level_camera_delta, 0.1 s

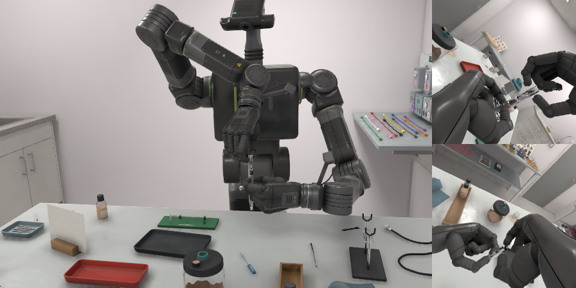R 68 282 935, 3 100 -8, -46 -5 -88, 7, tips 17 31 107, 18 63 108, 7 43 74, -10 41 66, -21 39 60. L 65 329 940, -71 -11 70, 71 -2 71, 0, tips 18 -35 106, 19 -55 108, 7 -45 63, -10 -43 56, -22 -42 51. Base. Camera 502, -1 24 97, 100 4 0

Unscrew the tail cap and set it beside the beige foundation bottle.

R500501499501499501501t500501500i500499500m500500500r500500500l500500499 L500500500t503480489i505521482m500500500r500501501l501500500 B500500500
